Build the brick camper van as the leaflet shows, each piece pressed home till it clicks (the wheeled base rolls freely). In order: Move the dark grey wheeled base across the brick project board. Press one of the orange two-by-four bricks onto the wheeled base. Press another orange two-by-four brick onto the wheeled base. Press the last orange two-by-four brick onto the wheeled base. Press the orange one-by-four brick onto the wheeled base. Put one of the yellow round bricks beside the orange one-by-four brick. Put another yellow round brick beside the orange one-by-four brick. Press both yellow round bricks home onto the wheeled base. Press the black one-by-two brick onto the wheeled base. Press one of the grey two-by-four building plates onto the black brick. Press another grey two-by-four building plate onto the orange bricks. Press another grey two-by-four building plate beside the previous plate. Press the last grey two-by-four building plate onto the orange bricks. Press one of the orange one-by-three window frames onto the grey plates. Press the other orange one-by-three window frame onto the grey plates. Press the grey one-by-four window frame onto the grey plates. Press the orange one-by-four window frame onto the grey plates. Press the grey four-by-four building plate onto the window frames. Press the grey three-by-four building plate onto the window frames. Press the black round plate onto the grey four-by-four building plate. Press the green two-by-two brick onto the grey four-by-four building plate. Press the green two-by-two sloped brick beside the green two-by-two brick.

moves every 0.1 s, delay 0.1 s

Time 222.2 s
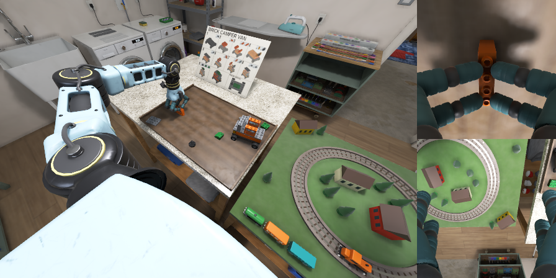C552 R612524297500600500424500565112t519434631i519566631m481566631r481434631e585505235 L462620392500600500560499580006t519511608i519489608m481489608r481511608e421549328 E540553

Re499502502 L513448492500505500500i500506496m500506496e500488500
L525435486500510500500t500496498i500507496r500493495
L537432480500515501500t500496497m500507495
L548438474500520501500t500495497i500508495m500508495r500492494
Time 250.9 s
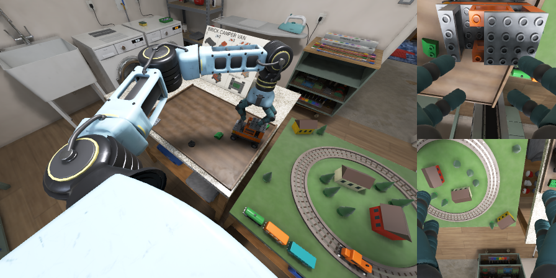C552 R612523297500600500424500565112t519434631i519566631m481566631r481434631e584505235 L541592345494599489589500454058t519537620i519463621m481468616r481532616e468541339 E540553

R499501499 L417498521498499502500e431501495
L417501521
L416503520498499502500
L416505519
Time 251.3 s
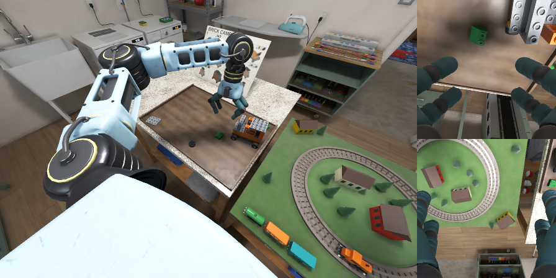C552 R612524297500600500424500565112t519434631i519566631m481566631r481434631e584505235 L515590352494599487589500455053t519535618i519465618m481465617r481535618e445541338 E540553

L416508519498500501500
L417510519498500501500
L417512519498500502500
L417514519
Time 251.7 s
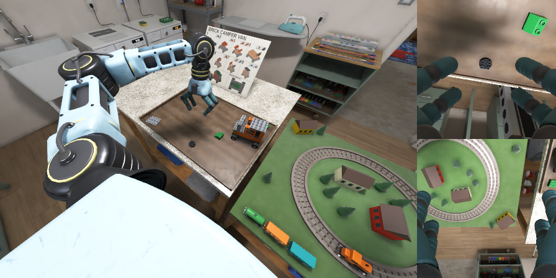C552 R612524297500600500424500565112t519434631i519566631m481566631r481434631e585505235 L489593359494599485590499456053t519535618i519465618m481465618r481535618e425545331 E540553

L418516519499500502500
L418519519499500502500
L419522519499500502500
L420527519498500501500
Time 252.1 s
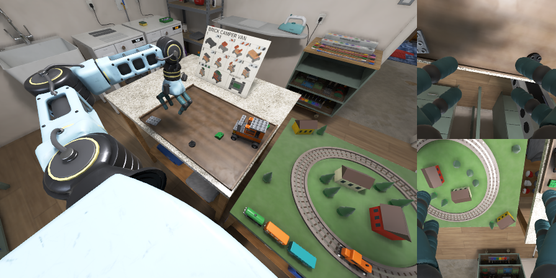C552 R612524297500600500424500565112t519434631i519566631m481566631r481434631e585505235 L463598365493598484590499456053t519535618i519465618m481465618r481535618e412547321 E540553

L424532518499500501500
L433539515499500501500
L444542512
L462538508
